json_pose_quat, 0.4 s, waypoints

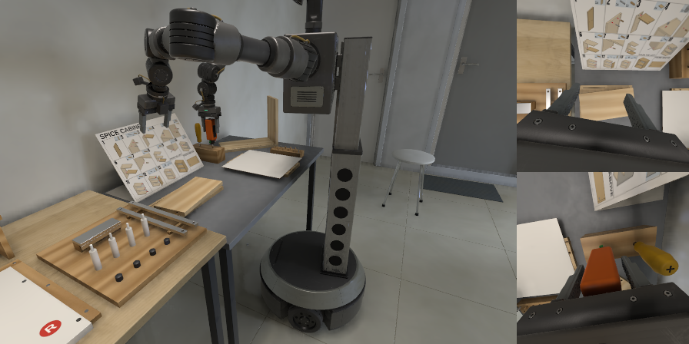R 559 -78 908, 0 1 -100, 99 -15 0, 65. L 550 382 1045, 39 -19 -90, -43 -91 1, 80. Base. Camera -66 1199 1279, 26 -88 -40, -96 -27 -3
{"right": {"position": [0.559, -0.078, 0.908], "rotation": [0.003, -0.757, -0.653, -0.001], "gripper": 0.065}, "left": {"position": [0.550, 0.382, 1.045], "rotation": [0.050, 0.952, -0.212, 0.213], "gripper": 0.080}, "base": [0.000, 0.000, 0.000]}

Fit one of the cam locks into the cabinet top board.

{"right": {"position": [0.559, -0.079, 0.908], "gripper": 0.005}, "base": [0.000, 0.000, 0.001]}
